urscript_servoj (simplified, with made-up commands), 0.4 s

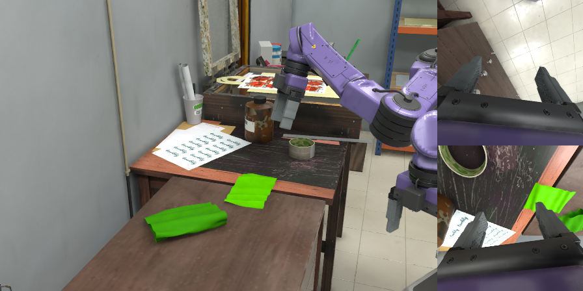R joints 80 -23 -111 128 -130 143 56, 366 -477 124, 31 -2 -95, 46 88 13, 84. L joints 115 10 64 100 90 79 -123, 423 -30 33, 0 0 -100, 0 100 0, 94. Torso joints 465. Camera 1141 352 545, -52 -75 -40, -82 58 -1
right: servoj([1.4046, -0.4084, -1.9298, 2.2260, -2.2747, 2.4956, 0.9723])
right: rq_move(26)
left: servoj([2.0071, 0.1821, 1.1251, 1.7429, 1.5724, 1.3864, -2.1527])
left: rq_move(0)
set_torso([0.465])

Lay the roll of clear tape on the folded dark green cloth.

right: servoj([1.2718, -0.3983, -2.0096, 2.3634, -2.3218, 2.5497, 0.8276])
right: rq_move(2)
left: servoj([2.0074, 0.1828, 1.1249, 1.7449, 1.5713, 1.3850, -2.1504])
